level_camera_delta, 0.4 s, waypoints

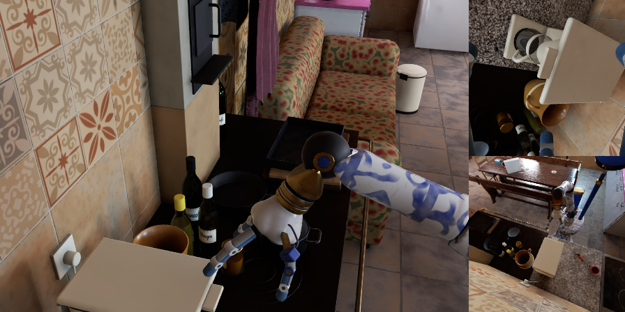R 18 617 600, -49 87 -8, -80 -42 43, 142, tips 0 -82 147, 71 41 146, -71 41 147. Camera 1074, 0 54 84, 100 0 0

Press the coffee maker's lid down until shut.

R533479494500502499499t500500500i500500500m500500500
